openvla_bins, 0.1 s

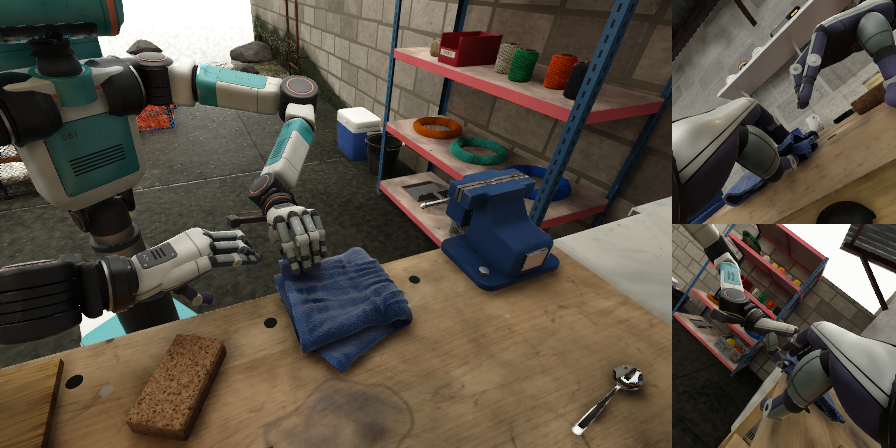R -164 73 527, 44 44 79, 63 -77 8, 78, tips 15 1 122, 21 94 122, 4 94 123, -13 95 120, -28 94 102. L -60 71 547, 32 88 -35, -22 43 88, 24, tips 15 -28 122, 21 -67 123, 4 -67 123, -13 -66 120, -28 -68 108. Camera 566, 2 -81 -58

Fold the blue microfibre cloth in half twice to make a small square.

127 128 127 128 128 128 218 128 128 128 128 128 128 128 128 128 128 128 128 128 128 128 127 129 131 128 128 128 67 128 128 128 128 128 128 128 128 128 128 128 128 128 128 128
